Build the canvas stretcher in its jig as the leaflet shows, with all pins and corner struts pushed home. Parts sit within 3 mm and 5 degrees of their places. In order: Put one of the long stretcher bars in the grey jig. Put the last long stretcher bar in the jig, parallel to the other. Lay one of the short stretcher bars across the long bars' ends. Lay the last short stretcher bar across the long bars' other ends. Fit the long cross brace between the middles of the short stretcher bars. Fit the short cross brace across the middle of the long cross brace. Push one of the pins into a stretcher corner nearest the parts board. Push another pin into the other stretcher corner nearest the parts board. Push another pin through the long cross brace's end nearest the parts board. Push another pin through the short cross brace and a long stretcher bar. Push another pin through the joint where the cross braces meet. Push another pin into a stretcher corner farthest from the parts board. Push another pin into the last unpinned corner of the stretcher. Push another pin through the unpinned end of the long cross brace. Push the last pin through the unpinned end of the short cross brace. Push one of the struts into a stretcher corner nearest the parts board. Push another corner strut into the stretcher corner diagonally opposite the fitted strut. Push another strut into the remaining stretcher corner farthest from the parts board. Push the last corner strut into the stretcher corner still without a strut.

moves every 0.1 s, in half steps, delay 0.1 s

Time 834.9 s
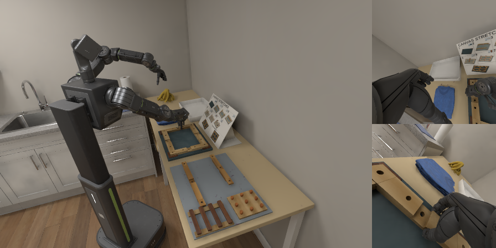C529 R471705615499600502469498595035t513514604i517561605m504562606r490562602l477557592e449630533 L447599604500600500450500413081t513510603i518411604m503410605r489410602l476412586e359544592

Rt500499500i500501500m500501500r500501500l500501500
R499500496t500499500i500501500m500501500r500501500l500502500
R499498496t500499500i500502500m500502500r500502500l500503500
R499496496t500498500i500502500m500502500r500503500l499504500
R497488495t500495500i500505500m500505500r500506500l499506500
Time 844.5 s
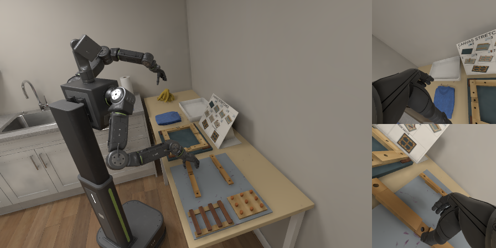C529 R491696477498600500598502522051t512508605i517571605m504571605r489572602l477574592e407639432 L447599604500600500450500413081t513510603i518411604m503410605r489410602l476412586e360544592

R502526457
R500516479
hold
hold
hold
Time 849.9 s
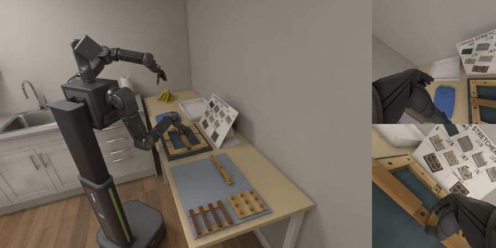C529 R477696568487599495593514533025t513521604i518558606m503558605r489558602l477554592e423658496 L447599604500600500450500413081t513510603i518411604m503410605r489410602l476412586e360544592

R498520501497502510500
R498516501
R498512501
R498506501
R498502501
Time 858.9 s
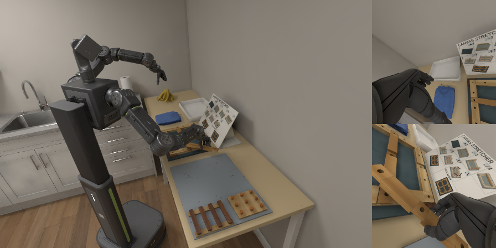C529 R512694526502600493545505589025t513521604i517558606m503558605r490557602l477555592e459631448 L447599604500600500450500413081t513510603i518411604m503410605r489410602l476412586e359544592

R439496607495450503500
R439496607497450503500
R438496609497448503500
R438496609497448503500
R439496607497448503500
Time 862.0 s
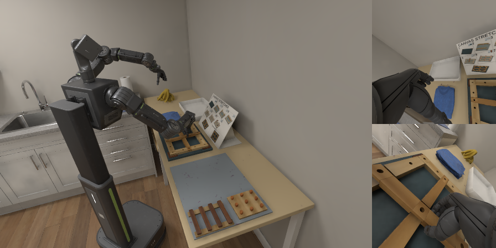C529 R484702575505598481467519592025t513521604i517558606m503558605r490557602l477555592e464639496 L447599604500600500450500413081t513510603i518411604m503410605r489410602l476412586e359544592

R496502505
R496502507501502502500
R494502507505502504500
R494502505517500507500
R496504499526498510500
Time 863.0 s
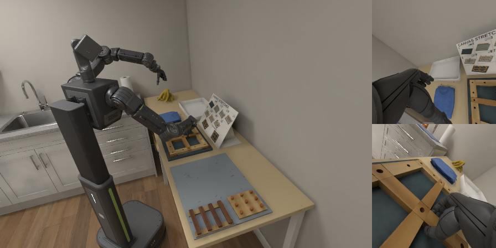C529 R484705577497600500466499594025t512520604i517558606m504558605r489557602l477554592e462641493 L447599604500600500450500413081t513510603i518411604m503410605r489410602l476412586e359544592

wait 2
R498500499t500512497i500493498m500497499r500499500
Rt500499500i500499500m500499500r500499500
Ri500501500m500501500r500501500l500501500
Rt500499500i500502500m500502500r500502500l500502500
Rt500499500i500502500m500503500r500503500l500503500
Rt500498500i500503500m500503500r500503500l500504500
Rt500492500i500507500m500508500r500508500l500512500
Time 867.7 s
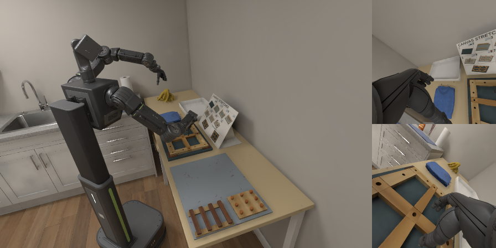C529 R485693574497600500470499596060t513502604i520575606m505576605r492534556l482533550e465639487 L447599604500600500450500413081t513510603i518411604m503410605r489410602l476412586e359544592

R522496419498542499500t500507500i500490500m500489500
R525498409500546500500t500505500i500496500m500495500
R526498407500548500500t500504500i500496500m500497500
R528498406498548499500
R528498406498550499500t500503500i500497500m500498500
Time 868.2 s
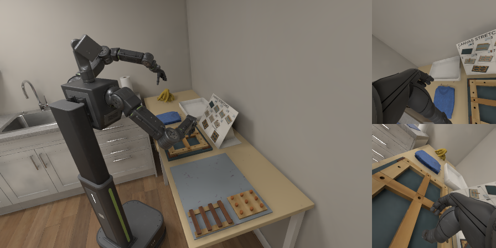C529 R491692558497600500500500600039t513513605i520564606m505564605r492534556l482533550e464638469 L447599604500600500450500413081t513510603i518411604m503410605r489410602l476412586e359544592

R529498404499550498500t501515497i499492498m500492498r500500498l500500498e472488419
R527498404499550498500t500503500i500498500m500498500r500500499l500500499
R527498404499548498500t500498500i500502500m500502500r500500501l501500500
R527500404498548499500r500500501l500500501
R529500404498550499500l500500501
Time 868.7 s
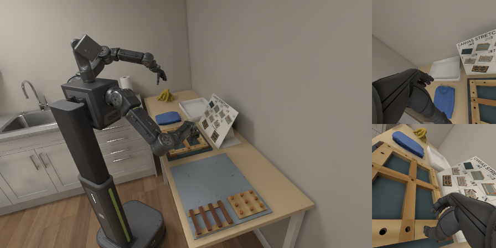C529 R496692540498600500531500595029t513519604i520561605m505561605r492534555l482533549e459635452 L447599604500600500450500413081t513510603i518411604m503410605r489410602l476412586e359544592

R529500404498550499500i500501500
R529500404498550499500
R527500404496550499500
R527500404496550499500
R527500404496550499500
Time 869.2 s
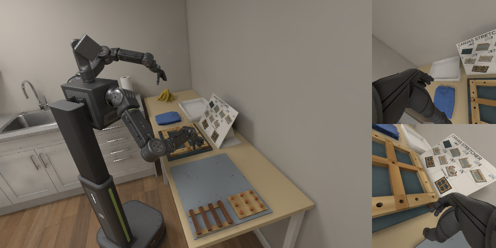C529 R503692519498600501564501577034t513516604i520563605m505563605r492534555l482533550e449635441 L447599604500600500450500413081t513510603i518411604m503410605r489410602l476412586e359544592

R529500404498550499500
R529500404498550499500
R529500404499550498500
R527500404499550498500
R527500404498550499500
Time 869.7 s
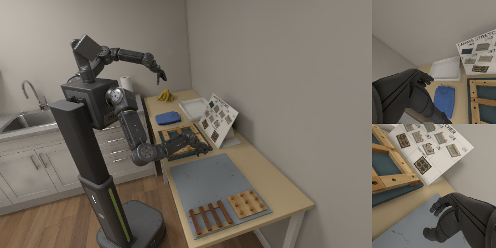C529 R509692500498600501586501551034t513516604i520563605m505563605r492534555l482533550e438636436 L447599604500600500450500413081t513510603i518411604m503410605r489410602l476412586e359544592

R527500404498550499500
R527502404498550499500
R527502404498550499500
R527502404498550499500
R526502406498550499500
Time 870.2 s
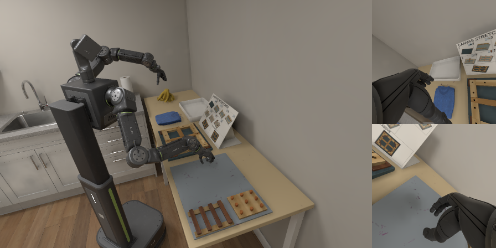C529 R515692481499600501598501518034t513516604i520563605m505563605r492534555l482533550e430639435 L447599604500600500450500413081t513510603i518411604m503410605r489410602l476412586e359544592

R526502406498550499500
R526502406498550499500
R526504406498550499500
R526506406498550499500
R526512406498550499500
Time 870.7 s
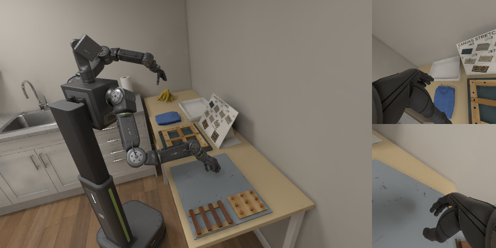C529 R521692463500600501599500487034t513516604i520563605m505563605r492534555l482533550e428641437 L447599604500600500450500413081t513510603i518411604m503410605r489410602l476412586e359544592

R526516407500550500500
R522518419500544500500
R519520430500538500500
R511518449498528501500
R506518466498520501500
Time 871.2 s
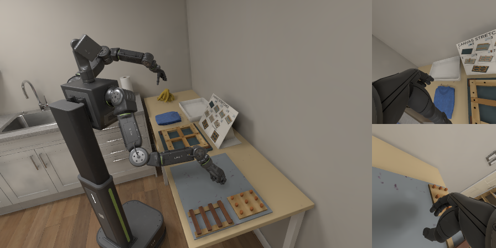C529 R527695446500600501590500456034t513516604i520563605m505563605r492534555l482533550e431643441 L447599604500600500450500413081t513510603i518411604m503410605r489410602l476412586e359544592

R501512482
hold
hold
hold
hold
B499497500
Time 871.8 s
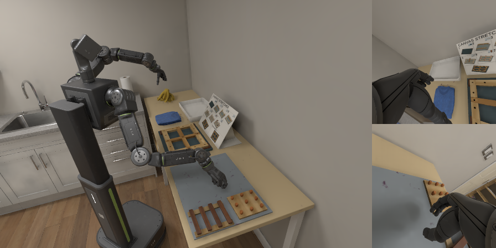C529 R528697441500600500586500449034t513516604i520563605m505563605r492534555l482533550e433644443 L447599604500600500450500413081t513510603i518411604m503410605r489410602l476412586e359544592

R498498499 B497489500
B495476500
B492464500
R506506493502500501500 B490455500
B489450499
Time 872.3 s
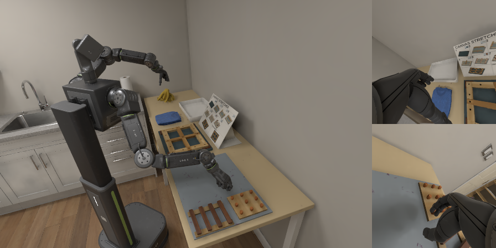C529 R535697434500600499586500449034t513516604i520563605m505563605r492534555l482533550e439644437 L454599597500600500450500413081t513510603i518411604m503410605r489410602l476412586e366544586

B489448499
B489451500
B490457500
B492466500
B495477500
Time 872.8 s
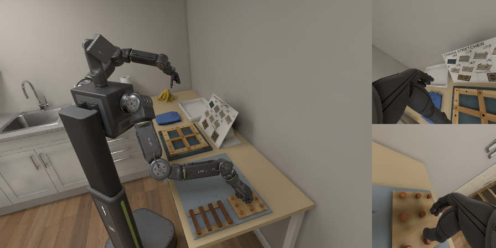C529 R555698416500600500586500449034t513516604i520563605m505563605r492534555l482533550e458644419 L474599579499600500450500414081t513510603i518411604m503410605r489410602l476412586e385544569

B498490500
hold
hold
hold
hold
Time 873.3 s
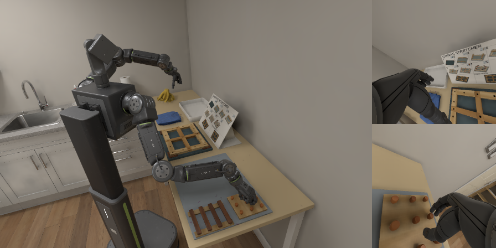C529 R557697414500600500586500449034t513516604i520563605m505563605r492534555l482533550e462644415 L476599577500600500450500413081t513510603i518411604m503410605r489410602l476412586e389544565

hold
hold
hold
hold
R496496505
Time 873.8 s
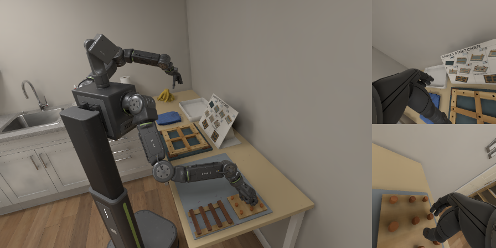C529 R558698413500600500586500449034t513516604i520563605m505563605r492534555l482533550e462644415 L477599576500600500450500414081t513510603i518411604m503410605r489410602l476412586e389544565

R499496510500498500500
R502496521500496500500
R504494530501494498500
R504494530
R501494525501496498500
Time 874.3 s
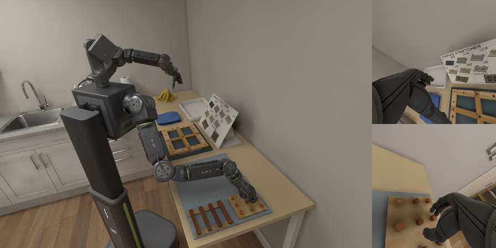C529 R558697417500600500587500450034t513516604i520563605m505563605r492534555l482533550e463644416 L477599576500600500450500413081t513510603i518411604m503410605r489410602l476412586e389544565

hold
R500496508
R499498502
hold
hold
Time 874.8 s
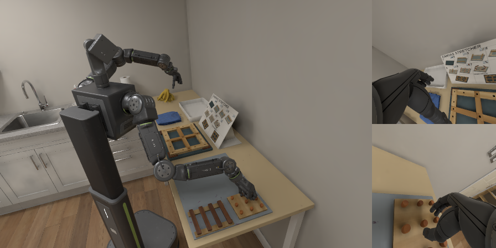C529 R559697420501600500587500451034t513516604i520563605m505563605r492534555l482533550e463645417 L477599576500600500450500413081t513510603i518411604m503410605r489410602l476412586e389544565

hold
R497516497t500505500i500494500m500495500
R497534495498500499500t500511500i500489500m500489500
R497544495t500504500i500496500m500496500
R499538496t500505499i500498499m500498499r500500499l500500499
R498524499t500500501i500497500m500498500r500501500l501500500
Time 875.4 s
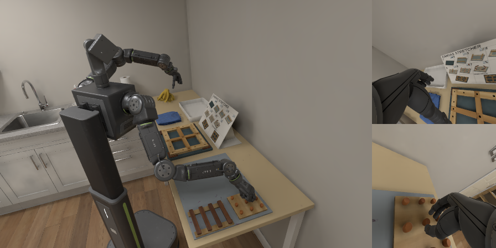C529 R559701419501600500587499451019t513523604i520555605m505555605r492534555l482533550e464645418 L477599576500600500450500413081t513510603i518411604m503410605r489410602l476412586e389544565

R498512499500500500500t500502500i500496500m500496500r500500501
Rt500503500i500496500r500500501
Ri500499500m500499500
Rt500507498i499497499m500498499r500500498l500500499
Rt499500500i499500500m500501500r500500499
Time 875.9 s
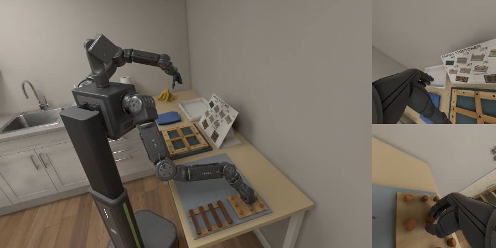C529 R559704419500600499587499451013t513526604i520552605m505552605r492534556l483533550e464646419 L477599576500600500450500413081t513510603i518411604m503410605r489410602l476412586e389544565

Rt500502500i500498500m500499500
Rt501506498i500496499m500496499r500500498l500500498
Rt501510497i500494498m500495498
Rr500500498l501500498
R496494499m500495498r500500498l501500498
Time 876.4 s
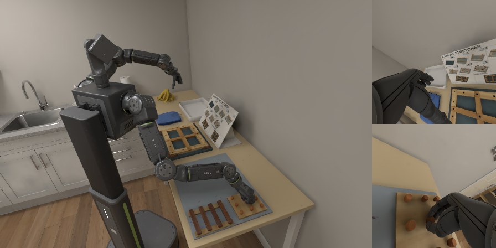C529 R559704419500600499587499451009t513529603i520550605m505551604r492534553l482533548e464646419 L477599576500600500450500413081t513510603i518411604m503410605r489410602l476412586e389544565

R496488501502500501500r500500498
R495478503t501509497r500500498l500500498
R494466505502498501500r500500498l500500498
R485454514500494500500
R470442531500486500500r500501498l500501498
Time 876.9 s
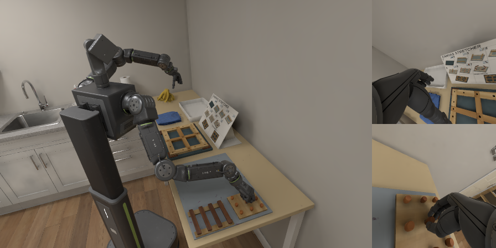C529 R558702419500600500587500452009t513529603i520549605m505551604r492533550l482533545e464646419 L477599576500600500450500413081t513510603i518411604m503410605r489410602l476412586e389544565

R450440550500474500500
R431446571500464500500e444490464
R415458588502456501500e437488465
R409474596502452501500r500501499l500501499e438488469
R406486599502450501500
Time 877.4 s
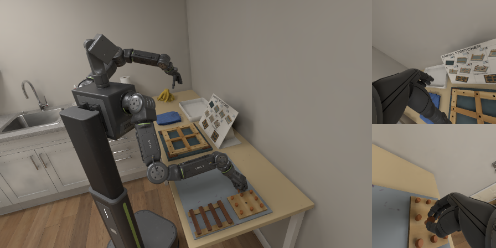C529 R549691430501600499595499468009t513529603i520549605m505551604r492534548l482534543e455644413 L477599576500600500450500413081t513510603i518411604m503410605r489410602l476412586e389544565

R405494601502450501500
R403496601501450502500
R403498601501450502500r499501499
R403498601501450502500
R403500601502450501500
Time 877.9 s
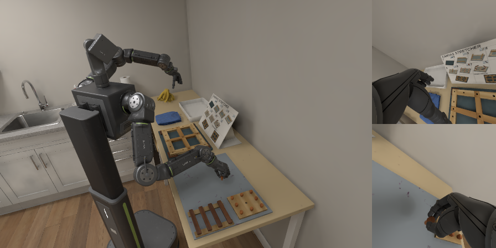C529 R531689450500600499600500501009t513529603i520549605m505551604r492535547l482535543e443643409 L477599576500600500450500413081t513510603i518411604m503410605r489410602l476412586e389544565

R403500601502448501500e479488485
R404500599502448501500e488488486
R404500599502448501500e497492491
R406498599502450501500e501498496
R405500601501450502500
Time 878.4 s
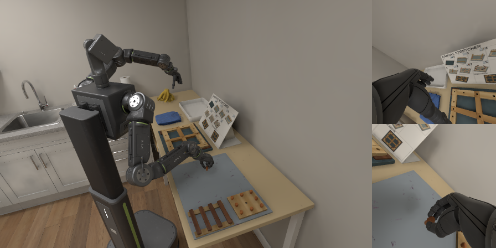C529 R512689470501600499593500536009t513529603i520549605m505551604r491536547l482535542e438641407 L477599576500600500450500413081t513510603i518411604m503410605r489410602l476412586e389544565

R405498601501450502500
R403498601501450502500
R403498601502450501500
R404500599502450501500
R403500601502448501500
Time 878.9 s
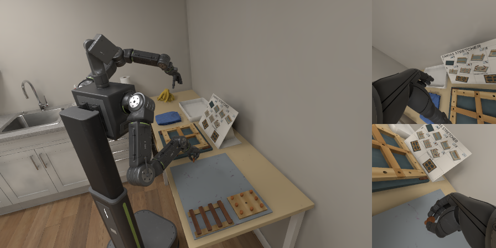C529 R494689490500600499576500565009t513529603i520549605m505551604r491536547l482535542e440643409 L477599576500600500450500413081t513510603i518411604m503410605r489410602l476412586e389544565

R405498601502448501500
R403498601502448501500
R406500599502450501500
R406502599501450502500
R412506593499452502500
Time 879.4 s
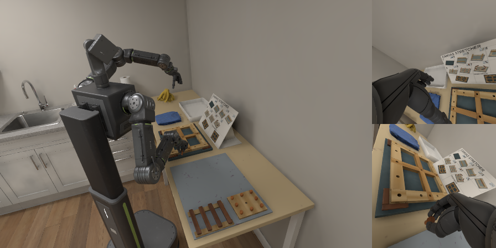C529 R475689510501600500550500587009t513529603i520549605m505551604r491536547l482535542e445649417 L477599576500600500450500413081t513510603i518411604m503410605r489410602l476412586e389544565

R422512581499458502500
R437514565500466500500
R453516545502476501500
R471512527502484501500 L497498497
hold
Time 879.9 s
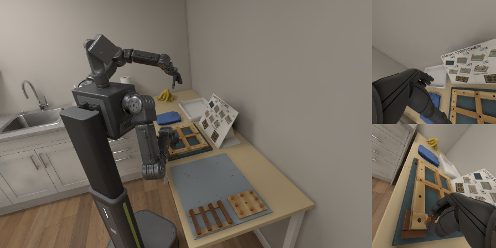C529 R461692526500600499525500597009t513529603i520549605m505551604r491536547l482535542e449654429 L477599577500600500450500413081t513510603i518411604m503410605r489410602l476412586e389544565

R492502506
hold
R498500501
hold
R499502498
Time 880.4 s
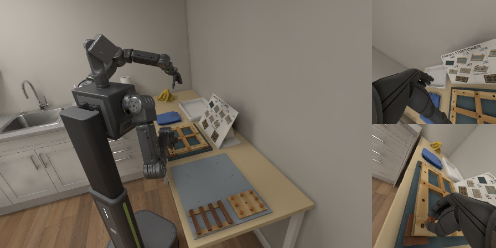C529 R459693528500600500521500598009t513529603i520549605m505551604r491536547l482535542e450655430 L477599576500600500450500413081t513510603i518411604m503410605r489410602l476412586e389544565

R499510496502500499500
R500520494504500499500
R500522494
R499518496
R499512498502500501500
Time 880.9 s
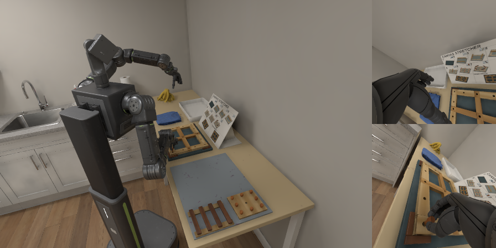C529 R459696527500600502521498598009t513529603i520549605m505551604r491536547l482535542e450654429 L477599576500600500450500413081t513510603i518411604m503410605r489410602l476412586e389544565

R498510499
R498510499
R498508499
R498506499t502509498i498495499
hold
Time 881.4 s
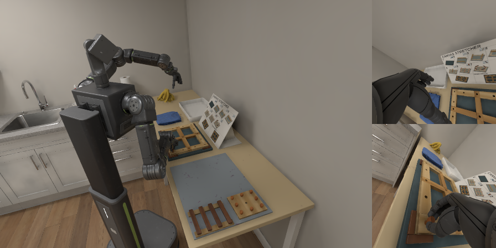C529 R460698527500600502521498598009t513529603i520549605m505551604r491536547l482535542e449654429 L477599576500600500450500413081t513510603i518411604m503410605r489410602l476412586e389544565

hold
hold
R496504499t501509497m500496499
R496512499
R496516499
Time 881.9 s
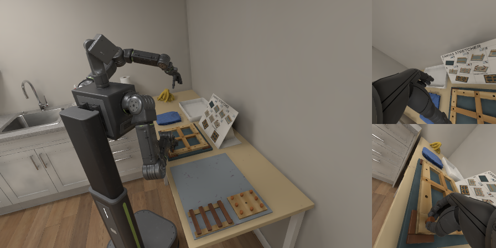C529 R460699527500600502521498598009t513529604i519550605m506551605r491536547l482535542e449654429 L477599576500600500450500413081t513510603i518411604m503410605r489410602l476412586e389544565

R498516499
R498510499
hold
hold
hold
Rt500505499i500497499m500498499
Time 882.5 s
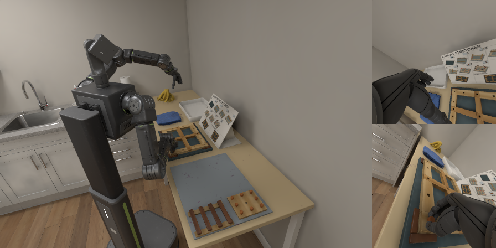C529 R459701527500600502521498598009t513529604i519550605m506551605r491536547l482535542e449654429 L477599576500600500450500413081t513510603i518411604m503410605r489410602l476412586e389544565

R498498499t500499500i500499500m500499500
Ri500501500m500501500
R498496499t500498500i500502500m500502500
R498490499t500498500i500503500m500503500
R498480499t500498500i500503500m500503500
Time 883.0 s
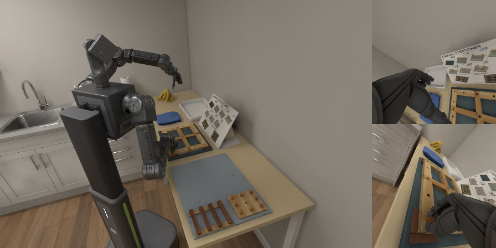C529 R459701527500600502521498598013t513526604i520551605m506553605r491536547l482535542e449654429 L477599576500600500450500413081t513510603i518411604m503410605r489410602l476412586e389544565

R502468494500502500500t500492500i500509500m500508500r500499503l500499503
R508460486500506500500t500491500i500510500m500509500
R523460463500516500500r500499506l500498505
R541466439500528500500t500496500r500499504l500500503
R559478415498540499500r500500503l500500502
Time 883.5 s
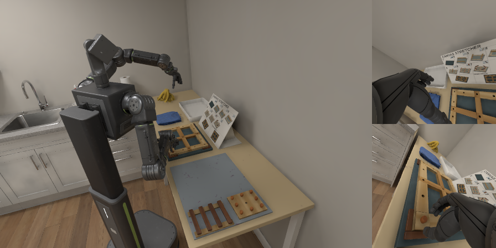C529 R462694524500600503526498597033t513517604i520562605m506563605r491534552l482533547e449653427 L477599576500600500450500413081t513510603i518411604m503410605r489410602l476412586e389544565

R570488400498548499500r500500502l501500501
R576494393498550499500l501500501
R577498389500552500500l500500501
R579500390500552500500r500500501l500500501
R579500388498554499500
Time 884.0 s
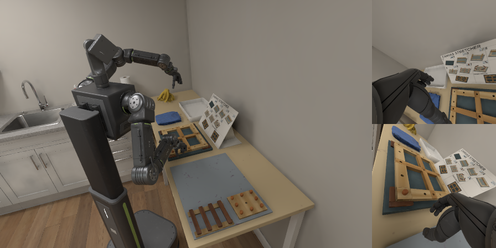C529 R476692504499600502555498584034t513516604i520563605m506563605r491534554l482534549e443646413 L477599576500600500450500413081t513510603i518411604m503410605r489410602l476412586e389544565

R579500388498552499500
R580500386498552499500
R580500386498552499500
R580500386498554499500
R577500387498554499500e475482486
